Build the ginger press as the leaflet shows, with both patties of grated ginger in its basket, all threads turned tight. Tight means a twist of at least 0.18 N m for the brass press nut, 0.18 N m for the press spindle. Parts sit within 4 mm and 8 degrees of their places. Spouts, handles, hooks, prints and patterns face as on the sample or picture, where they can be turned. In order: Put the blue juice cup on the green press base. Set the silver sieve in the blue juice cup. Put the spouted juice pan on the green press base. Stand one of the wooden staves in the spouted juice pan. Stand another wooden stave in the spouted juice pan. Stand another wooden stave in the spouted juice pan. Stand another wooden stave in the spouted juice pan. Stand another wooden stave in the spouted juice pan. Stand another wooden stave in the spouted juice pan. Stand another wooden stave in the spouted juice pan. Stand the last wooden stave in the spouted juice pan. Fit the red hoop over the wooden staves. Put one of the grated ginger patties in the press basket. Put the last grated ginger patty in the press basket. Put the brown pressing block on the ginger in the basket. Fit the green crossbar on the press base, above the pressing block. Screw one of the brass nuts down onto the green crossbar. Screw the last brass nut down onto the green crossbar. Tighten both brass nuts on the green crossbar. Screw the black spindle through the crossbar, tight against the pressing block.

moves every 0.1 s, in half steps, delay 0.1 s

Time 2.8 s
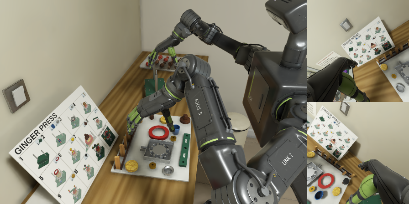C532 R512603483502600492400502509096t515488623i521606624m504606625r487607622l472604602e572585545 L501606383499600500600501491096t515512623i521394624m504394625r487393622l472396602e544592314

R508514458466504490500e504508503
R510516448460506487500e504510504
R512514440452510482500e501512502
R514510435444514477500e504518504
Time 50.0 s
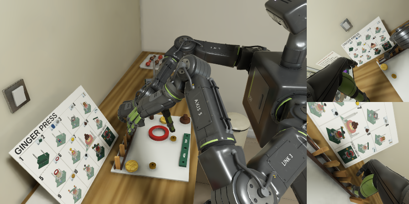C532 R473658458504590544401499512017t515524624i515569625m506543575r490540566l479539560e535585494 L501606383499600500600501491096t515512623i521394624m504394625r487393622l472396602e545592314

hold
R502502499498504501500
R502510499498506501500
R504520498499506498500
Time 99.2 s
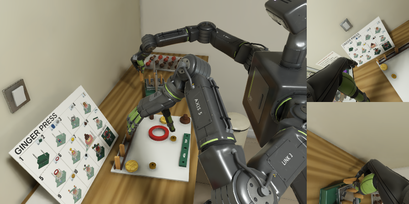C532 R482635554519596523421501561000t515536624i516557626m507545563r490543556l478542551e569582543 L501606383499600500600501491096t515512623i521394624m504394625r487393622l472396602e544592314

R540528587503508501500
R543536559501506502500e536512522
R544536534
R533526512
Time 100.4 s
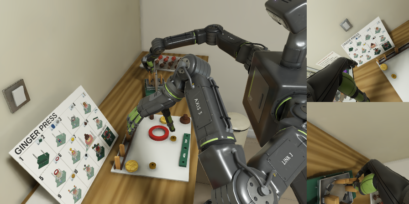C532 R493646570519596523424500565000t515536624i516557626m507545563r490543556l478542551e579586549 L501606383499600500600501491096t515512623i521394624m504394625r487393622l472396602e544591314

R502494495
hold
hold
hold
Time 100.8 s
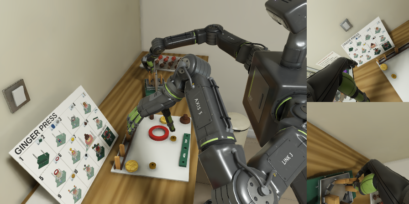C532 R493646569519596523424500565000t515536624i516557626m507545563r490543556l478542551e579586549 L501606383499600500600501491096t515512623i521394624m504394625r487393622l472396602e544591314

R504500496504504503500
R507502492507506505500
R506506495506504504500
R504508496
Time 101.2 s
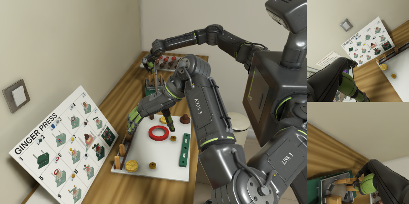C532 R494647569518595525426496567000t515536624i516557626m507545563r490543556l478542551e579586549 L501606383499600500600501491096t515512623i521394624m504394625r487393622l472396602e544591314

R503510496
R501512497
R502512499
R502510499
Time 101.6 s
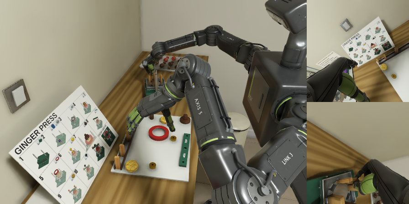C532 R494650568518595526426496567000t515536624i516557626m507545563r490543556l478542551e579587549 L501606383499600500600501491096t515512623i521394624m504394625r487393622l472396602e544591314

hold
hold
hold
Rt502507498i501493498
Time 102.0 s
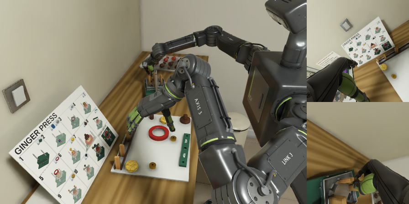C532 R494651568518595526426496567000t515536624i516557626m507545563r490543556l478542551e579588549 L501606383499600500600501491096t515512623i521394624m504394625r487393622l472396602e544591314

Rt499500500i500499500
Rt500498500i500502500
R504496498t500496500i500504500
Rt500494500i499507499m500500502r500499502l500499501
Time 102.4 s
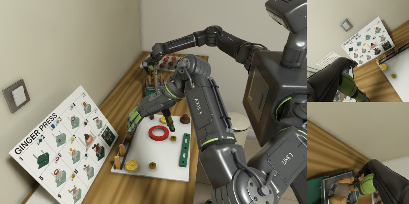C532 R494650568518595526426496567004t515533624i516559626m507545563r490543556l478542551e579588549 L501606383499600500600501491096t515512623i521394624m504394625r487393622l472396602e545591314

Rt500494500m500501504r500496504l500498505
R501496497t500497500m500499505r500499505l500499504
R501494497t500499500i499502500m500498507r500499503l501498504
R501486497m500499506r500501505l501499504
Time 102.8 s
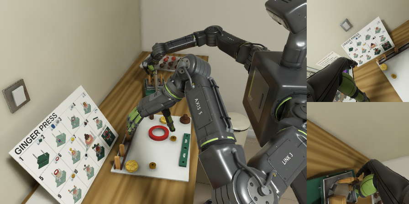C532 R494650568518595526426496567011t515528624i515565625m507544568r490541560l478540555e579588549 L501606383499600500600501491096t515512623i521394624m504394625r487393622l472396602e545591314

R503476496m500501504l501499504
R501464493500498500500m500500502l500501503
R500458482497494499500m500500502r500500502l500500502
R494466458495486498500
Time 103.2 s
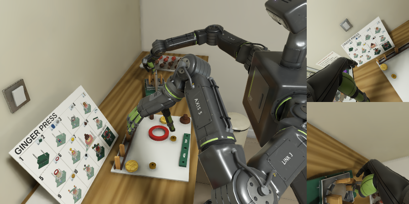C532 R494644567518595525425497566012t515528624i515566625m507544572r490541564l479539559e580586550 L501606383499600500600501491096t515512623i521394624m504394625r487393622l472396602e545591314

R487474435495478498500m499500502r500499501e496484496
R482482412493470499500r500499501
R476486395491464500500
R476492387490460498500
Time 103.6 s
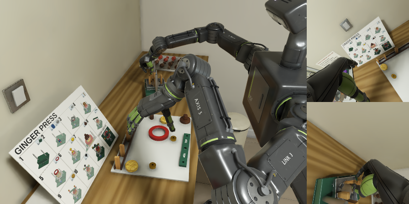C532 R490640549513596523412500548011t515528624i515566625m506544574r490540566l479539560e579584549 L501606383499600500600501491096t515512623i521394624m504394625r487393622l472396602e544592314

R474496383490458498500e475490486
R474500383488458499500
R475500385489458501500
R477504384491456500500
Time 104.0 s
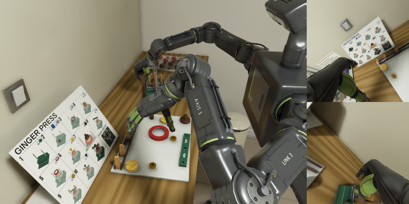C532 R484640523507598520402503517011t515528624i515566625m506544574r490540566l479539560e572583545 L501606383499600500600501491096t515512623i521394624m504394625r487393622l472396602e544592314

R477504384494456501500e460500475
R476506382494454501500e455496469
R479508383494454501500e453498465
R479510383494454501500
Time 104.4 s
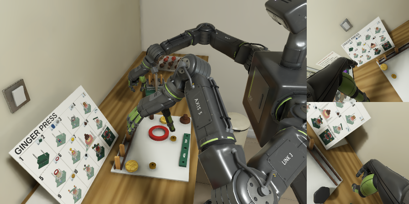C532 R478642497501599517402504482011t515528624i515566625m506544574r490540566l479539560e563582539 L501606383499600500600501491096t515512623i521394624m504394625r487393622l472396602e544591314

R480510385495454503500
R481514387495454503500
R482514386495454503500e450514449
R482516386497452504500e448512441
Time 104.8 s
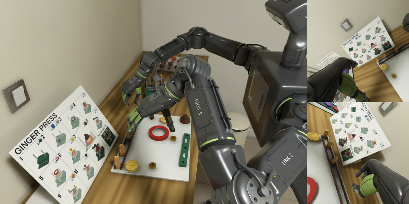C532 R473645471494599513414501449011t515528624i515566625m506544574r490540566l479539560e552585529 L501606383499600500600501491096t515512623i521394624m504394625r487393622l472396602e545592314

R482520386500452504500
R484522385500452504500
R488526387500452504500
R489526398500456504500
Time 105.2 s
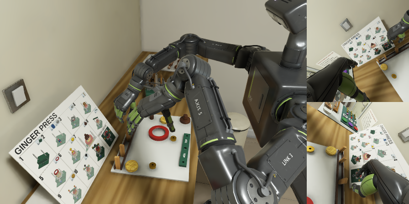C532 R469651446488599510438500422011t515528624i515566625m506544574r490540566l479539560e542591514 L501606383499600500600501491096t515512623i521394624m504394625r487393622l472396602e545591314

R491524408500460504500
R495522424500466504500e474530435
R498520443500474504500e483522448
R500514464502484504500
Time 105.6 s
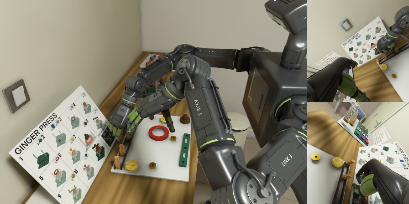C532 R467656428483598507460500408011t515528624i515566625m506544574r490540566l479539560e536598500 L501606382499600500600501491096t515512623i521394624m504394625r487393622l472396602e544592314

R501506479501490502500
hold
hold
hold
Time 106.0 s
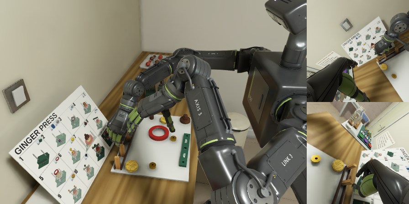C532 R467658425482598506464500407011t515528624i515566625m506544574r490540566l479539560e536599497 L501606383499600500600501491096t515512623i521394624m504394625r487393622l472396602e544591314

hold
Ri501500500
R503498505
hold
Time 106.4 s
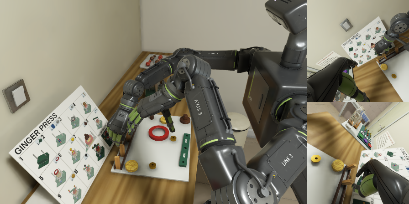C532 R467658425482598506464500407011t515528624i516566625m506544574r490540566l479539560e536599498 L501606383499600500600501491096t515512623i521394624m504394625r487393622l472396602e545592314

Ri499500500
hold
hold
R506504504499500498500
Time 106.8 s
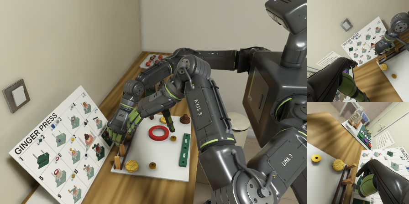C532 R467658426482598506464500407012t515528624i515566625m506544574r490540566l479539560e536599498 L501606383499600500600501491096t515512623i521394624m504394625r487393622l472396602e545592314

R511510504499498498500
R509516504499498498500
R506520504t500503500i500496500
R504520503t500504499i500496499m500500499
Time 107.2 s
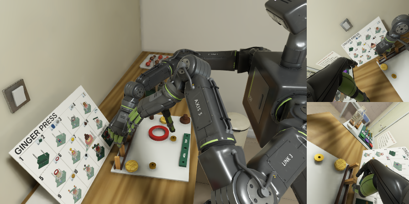C532 R468661426484599506465500406011t515529624i515565625m506544574r490540566l479539560e536602498 L501606383499600500600501491096t515512623i521394624m504394625r487393622l472396602e545592314

R503518501t500503500i500497500m501500500
R503508501t500504499i500496499
Rt500500501i500500501m500500501
Rt500503499i500496499m500500499
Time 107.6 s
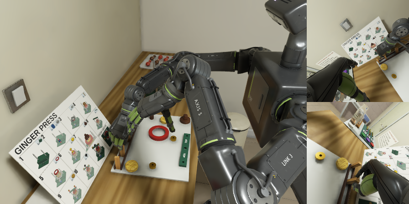C532 R468664426484599506465500406005t515533624i516561625m507544574r490540566l479539560e536603498 L501606383499600500600501491096t515512623i521394624m504394625r487393622l472396602e545592314

Rt500502501i500498501m499500500
Rt500504500i501496500
hold
Rt500504500i501496500
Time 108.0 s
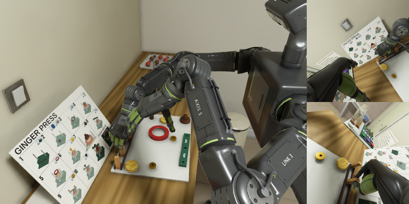C532 R468664426484599506465500406002t515535624i516559626m506544574r490540566l479539560e536603498 L501606383499600500600501491096t515512623i521394624m504394625r487393622l472396602e545592314

Rt500504499i500495499
Rt501509497i501490496m501500497r500500497l501501498
Rt501514495i502485494
Ri502487495m500500497l501500497
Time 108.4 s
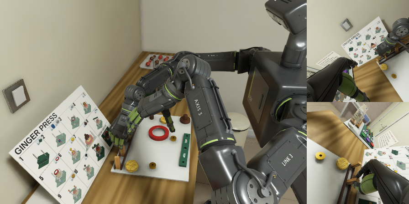C532 R468664426484599506465500406000t515536624i516557625m506544572r490540564l479539558e536603498 L501606383499600500600501491096t515512623i521394624m504394625r487393622l472396602e545592314

Rt501515495i502487495m500500497r500500497l500500497
Rt502514495m500500497
Rm500500497r500500497l500500498
Rm500500497r500500497l501501498
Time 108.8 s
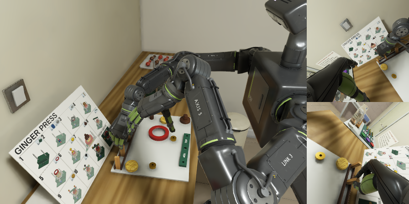C532 R468664426484599506465500406000t515536624i516557625m506544569r490540561l479539555e536603498 L501606383499600500600501491096t515512623i521394624m504394625r487393622l472396602e545592314

R503488501
R502476504m500500497r500501497l500501498
R504464507
R506456512m500500497l500500498
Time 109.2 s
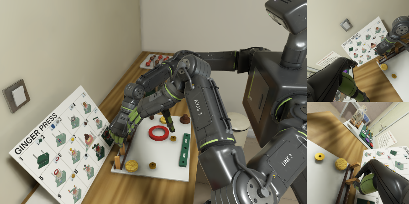C532 R468660426484598506465500406000t515536624i516557625m506544566r491541558l479541553e536601499 L501606383499600500600501491096t515512623i521394624m504394625r487393622l472396602e545592314

R513450529500502500500
R518444549m500501498r499501499l500501499e515464548
R525442575500504500500e525464566
R529440593499506498500e537468578
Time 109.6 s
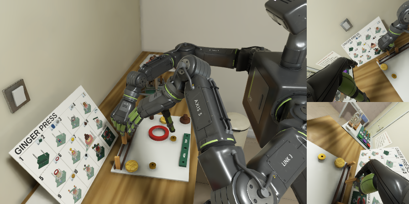C532 R472648437483598506463500407000t515536624i516557625m507545563r490542557l478541551e540594510 L501606383499600500600501491096t515512623i521394624m504394625r487393622l472396602e544591314

R530446604499506498500m500500499r500502499e545476580
R528454609500506500500e551484578
R527462614500508500500e551488570
R526472617501508497500e556496566
